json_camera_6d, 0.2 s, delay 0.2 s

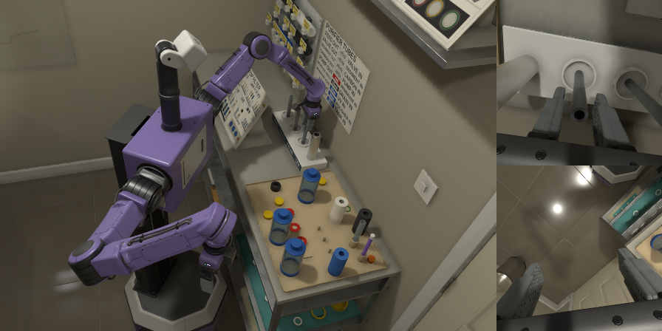R -85 273 1076, -7 69 72, 34 -66 67, 94. L 269 -183 1903, -7 69 72, -28 -70 65, 36. Base. Camera 1366, 7 -69 -72
{"right": {"position": [-0.085, 0.273, 1.076], "rotation": [-0.939, -0.288, 0.188, 0.337, -0.659, 0.672], "gripper": 0.094}, "left": {"position": [0.269, -0.183, 1.903], "rotation": [-0.957, 0.155, -0.246, -0.281, -0.705, 0.651], "gripper": 0.036}, "base": [0.000, 0.000, 0.000]}

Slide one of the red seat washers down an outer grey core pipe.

{"right": {"position": [-0.085, 0.273, 1.076], "rotation": [-0.939, -0.289, 0.188, 0.337, -0.659, 0.672], "gripper": 0.094}, "left": {"position": [0.269, -0.209, 1.852], "rotation": [-0.961, 0.147, -0.236, -0.268, -0.706, 0.655], "gripper": 0.036}, "base": [0.000, 0.000, 0.000]}
